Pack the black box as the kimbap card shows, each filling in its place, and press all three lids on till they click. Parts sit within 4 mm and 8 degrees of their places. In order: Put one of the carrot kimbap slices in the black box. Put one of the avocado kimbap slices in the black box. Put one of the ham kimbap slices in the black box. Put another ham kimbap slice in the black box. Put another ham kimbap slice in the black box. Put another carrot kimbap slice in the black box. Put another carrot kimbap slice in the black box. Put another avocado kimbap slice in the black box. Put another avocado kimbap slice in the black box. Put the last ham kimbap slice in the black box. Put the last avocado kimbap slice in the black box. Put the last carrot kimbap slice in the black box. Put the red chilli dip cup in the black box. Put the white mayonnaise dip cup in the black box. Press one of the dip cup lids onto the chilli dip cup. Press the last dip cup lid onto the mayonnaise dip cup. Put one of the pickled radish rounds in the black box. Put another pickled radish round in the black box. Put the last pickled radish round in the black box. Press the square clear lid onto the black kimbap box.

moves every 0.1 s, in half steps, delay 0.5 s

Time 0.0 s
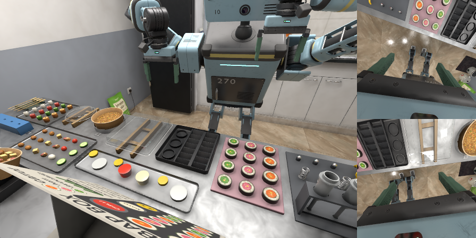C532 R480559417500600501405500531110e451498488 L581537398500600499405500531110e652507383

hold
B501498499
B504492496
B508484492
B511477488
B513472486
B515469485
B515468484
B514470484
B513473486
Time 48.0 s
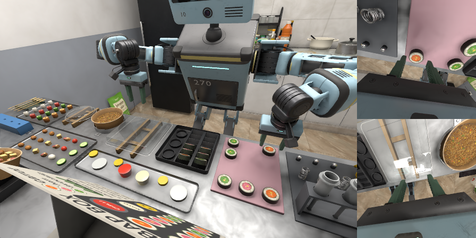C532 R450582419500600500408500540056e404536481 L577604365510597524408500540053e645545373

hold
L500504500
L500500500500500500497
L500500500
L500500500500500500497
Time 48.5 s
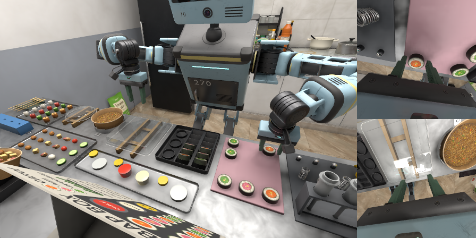C532 R450582419500600500408500540056e404536481 L578611365511597524408500540047e645547373

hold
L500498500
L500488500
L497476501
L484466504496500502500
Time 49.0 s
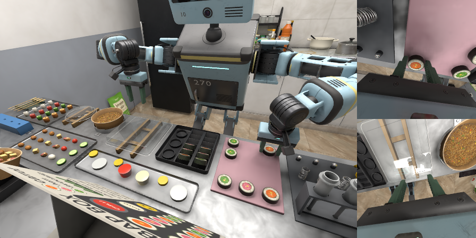C532 R450582419500600500408500540056e404536481 L578612365511597524408500540043e645548373

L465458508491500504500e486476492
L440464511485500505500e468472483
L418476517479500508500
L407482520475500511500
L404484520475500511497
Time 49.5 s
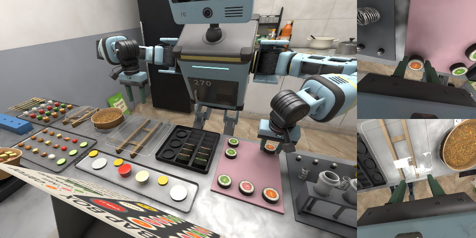C532 R450582419500600500408500540056e404536481 L577608365510597523408500540043e645547373

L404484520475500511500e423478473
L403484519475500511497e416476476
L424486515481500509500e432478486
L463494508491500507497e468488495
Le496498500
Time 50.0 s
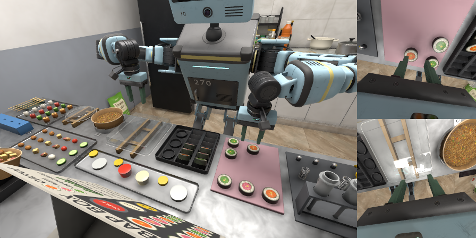C532 R450582419500600500408500540056e404536481 L557600369503600505408501540042e635542368

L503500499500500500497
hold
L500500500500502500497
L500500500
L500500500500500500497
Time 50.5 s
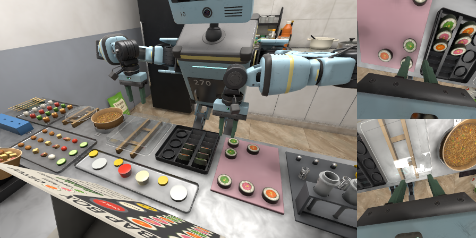C532 R450582419500600500408500540056e404536481 L539597373495599489408500540032e617536363

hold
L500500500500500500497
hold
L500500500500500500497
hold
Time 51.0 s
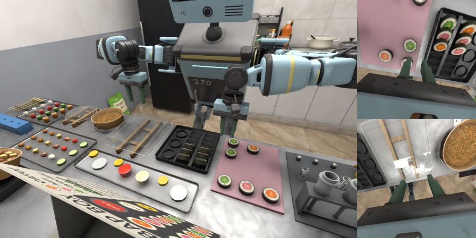C532 R450582419500600500408500540056e404536481 L539597373495599489409500540023e617536363

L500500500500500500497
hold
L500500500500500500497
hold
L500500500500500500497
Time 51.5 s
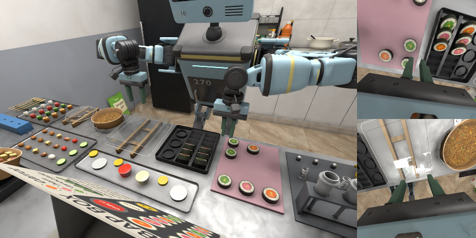C532 R450582419500600500408500540056e404536481 L539597373495599489408500540017e617536363

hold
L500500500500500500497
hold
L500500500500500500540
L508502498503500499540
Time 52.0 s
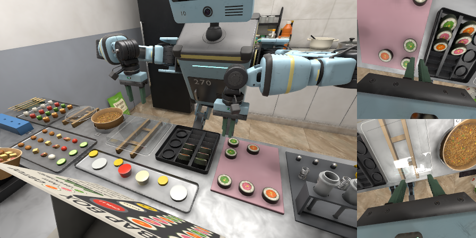C532 R450582419500600500408500540056e404536481 L539597373495599489408500540006e617536363

L522506494509500496540
L544514489518500492533
L566520483527500490500
L577524483530500488500
L580524482531500486500
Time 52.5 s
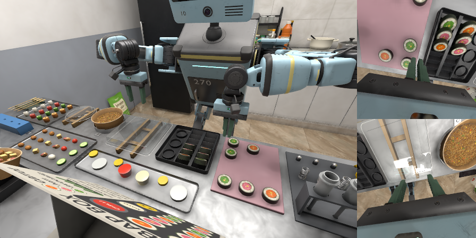C532 R450582419500600500408500540056e404536481 L539597373496599489409500540013e617536363

L567520484529500487500e537510512
L547512488519498491500e523504509
L525506494510500494500
hold
L503500499
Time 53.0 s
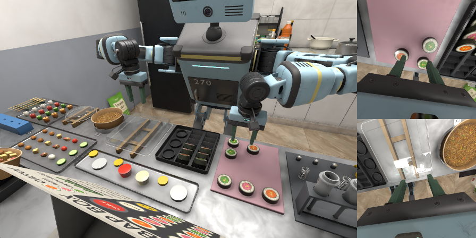C532 R450582419500600500408500540056e404536481 L555602369504599511409500540053e628541365

L500500500
hold
L499512502
L499530502500500500497
L500536500500500500496
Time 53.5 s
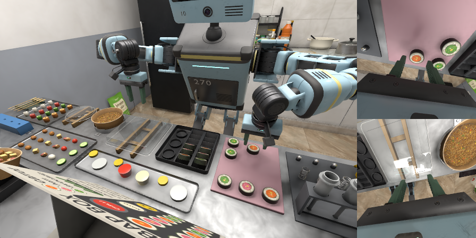C532 R450582419500600500408500540056e404536481 L564605367510597524409500540053e634544367

L500528500
L499516502
L500506500
hold
L500500500500498500497
hold
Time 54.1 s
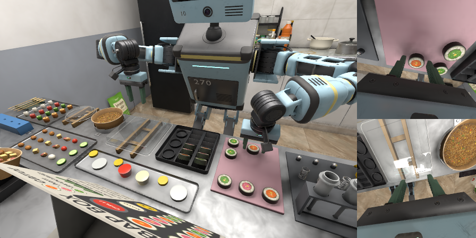C532 R450582419500600500408500540056e404536481 L564610367511596524409500540053e633546367

L500500500500500500497
hold
L500500500500500500497
hold
hold
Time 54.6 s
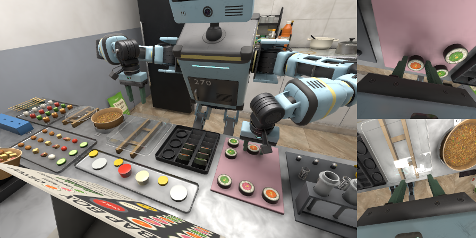C532 R450582419500600500408500540056e404536481 L564612367510597524408500540046e633547367

L500492500
L500478500
L485464503495500501500
L464454507488500505500
L438456515482500508500e463468488
L412466520472500512500e438466482
L398474524467500513500e423470480
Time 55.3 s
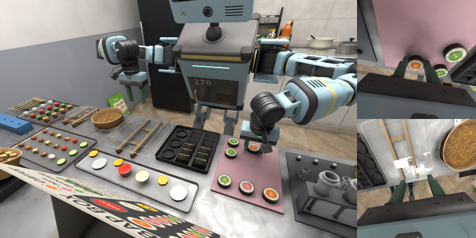C532 R450582419500600500408500540056e404536481 L564610367510597524408500540042e633547367

L395476524466500515500e417470484
L394482523466502515500e408472487
L394488523465502516500e399474494
L395490524465500516500
L398494524466500515500
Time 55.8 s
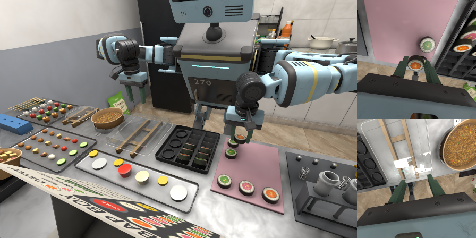C532 R450582419500600500408500540056e404536481 L548600371503600506408500540042e625540365

L413498518472500512500
L439500513481500509500
L466500506489500507500
L487500502
hold
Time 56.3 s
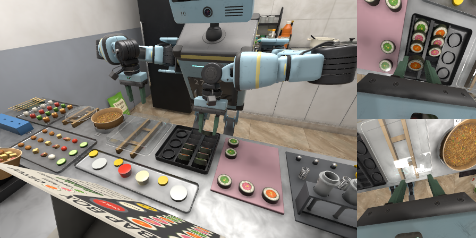C532 R450582419500600500408500540056e404536481 L519596378489596473408500540042e598533362

hold
L501522498
L501542498
L501552498
L500550500
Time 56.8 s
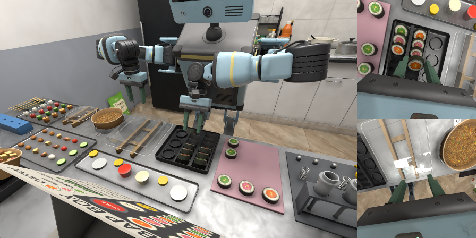C532 R450582419500600500408500540056e404536481 L507596381483591461408500540042e582531365

L500538500
L500520500500500500506
L500508500
L500502500
hold
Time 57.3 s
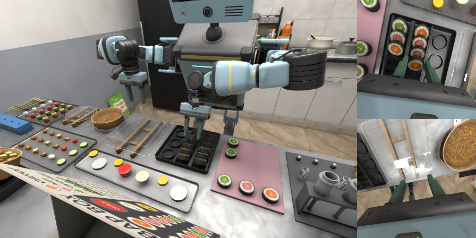C532 R450582419500600500408500540056e404536481 L507605380483591462408500540042e581536364

L500498500
L500488500
L501476498501500498500
L505464499504500498500
L512458495506500497505e523468500
L527468486515500495500
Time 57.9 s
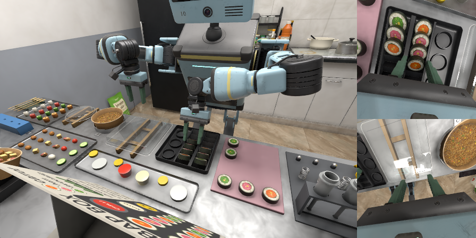C532 R450582419500600500408500540056e404536481 L507609380483591462408500540048e580539364

L543484479524500491500
L553498473528500488500
L558504472529500487500
L558504472530500488500
L558504472531500486500
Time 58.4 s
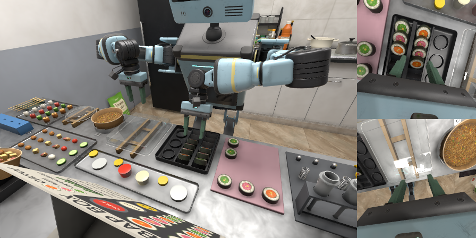C532 R450582419500600500408500540056e404536481 L509601379485593465408500540053e583535364

L558506472531500486500
L558508472531500486500
L557512473530500488500
L552516475528500488500e525516501
L542516480519500491500e518512501
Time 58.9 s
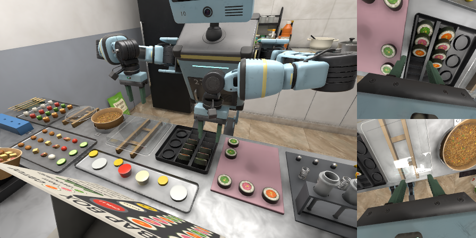C532 R450582419500600500408500540056e404536481 L524600372496600492408500540053e600537362

L526512487513500494500e509508501
L513506494
L504502498501500498500
hold
hold
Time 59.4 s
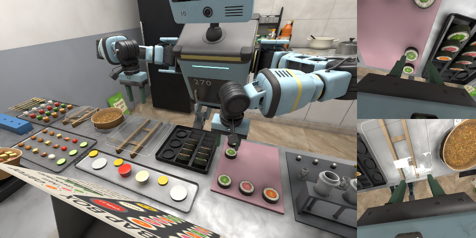C532 R450582419500600500408500540056e404536481 L539603364508598520408499540053e611542361

L500518500
L498536499500500500497
L498536499
L498524499500500500497
L500512500
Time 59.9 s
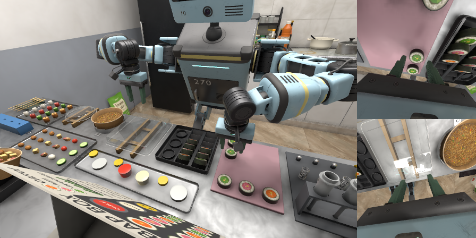C532 R450582419500600500408500540056e404536481 L542605363510597524408500540053e612544361

L500504500
hold
L502500501500500500497
hold
L500500500500500500497
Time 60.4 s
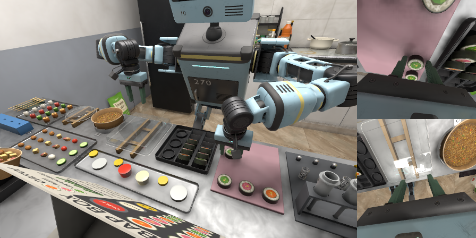C532 R450582419500600500408500540056e404536481 L542612363510596524408500540048e611547361

hold
L500500500500500500497
hold
L500492500
L500480500
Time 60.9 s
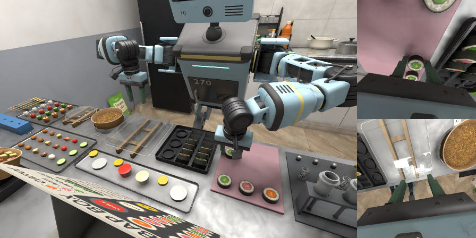C532 R450582419500600500408500540056e404536481 L542612363510597524408500540043e611547361

L495464501495500501497
L487452506488500505496
L478452510482500508508
L469460517474500513508e499464502
L463470520469500514500
L463478520466500515500
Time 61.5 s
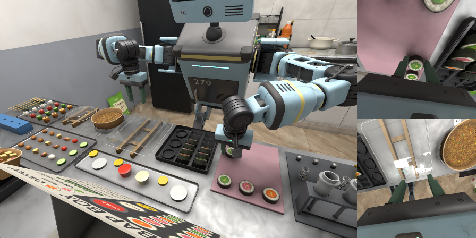C532 R450582419500600500408500540056e404536481 L542610363510597524408500540041e611546361

L463486520466500515500
L462490522466500515500
L462494522466500515500
L463496520467500513500
L469498517472500512500
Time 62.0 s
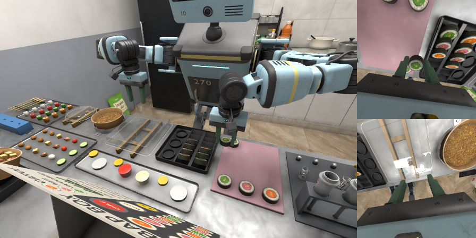C532 R450582419500600500408500540056e404536481 L535599367502600503408500540039e611538362

L477498512481500509508
L487500506487500506500e483492502
Le492492502
hold
hold
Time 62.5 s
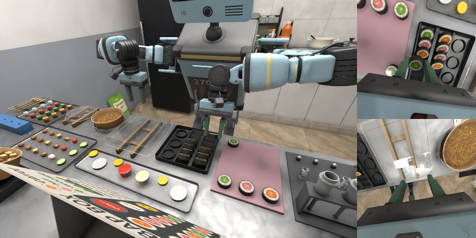C532 R450582419500600500408500540056e404536481 L525596372488595471408500540038e603533362

L500520500501500498508
L499542502
L497552501
L500548500
L500534500
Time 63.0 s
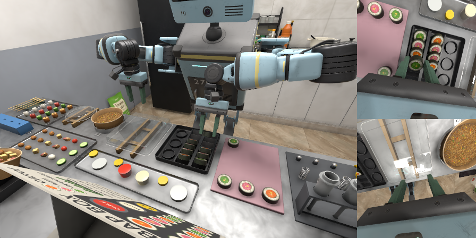C532 R450582419500600500408500540056e404536481 L521596374483591461408500540038e599532363

L500520500502500501512
hold
hold
hold
L500498500
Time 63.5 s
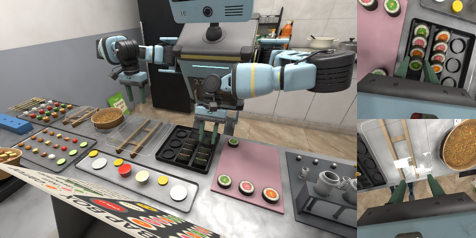C532 R450582419500600500408500540056e404536481 L521606374484591462408501540037e597538361

L500488500
L500478500
L503464502503500499500
L511456502506500497504
L521468503513500494500
L532488505522500490500
